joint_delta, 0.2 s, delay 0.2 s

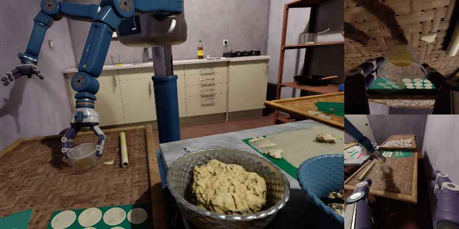R joints 113 44 82 64 -61 -58, 598 -317 248, 50 78 -37, 84 -54 -3, 126, tips 0 -75 146, 12 74 147, -12 74 147. L joints 88 -5 59 -65 -18 9, 675 235 26, 36 24 -90, -55 84 0, 78, tips 0 50 145, 12 -43 147, -12 -47 147. Torso joints 788. Camera 989 829 321, -78 -56 -29, -57 82 -6

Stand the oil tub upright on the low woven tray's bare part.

R499500500501499500500i500500500m500500500 L454498444504498495485t500495500i500504500m500505500
